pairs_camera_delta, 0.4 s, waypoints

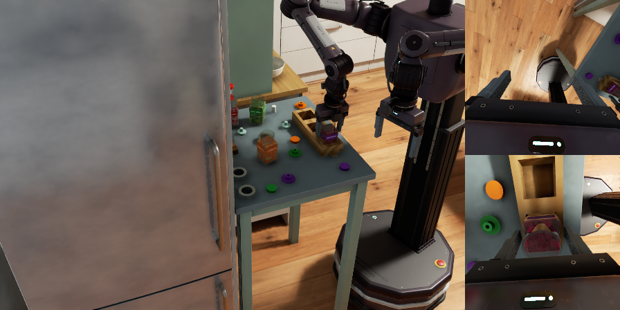R 355 -91 1938, -1 72 69, 94 -22 24, 76. L 452 -35 1454, 3 80 61, -60 -47 65, 110. Base. Camera 2058, -3 -80 -60

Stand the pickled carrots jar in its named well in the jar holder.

R: position x=-11 y=-65 z=-52 rotation rx=+0.1 ry=-5.8 rz=-3.9 | L: position x=+0 y=+0 z=+0 | base forward=+0 left=+0 turn_left=+0.0
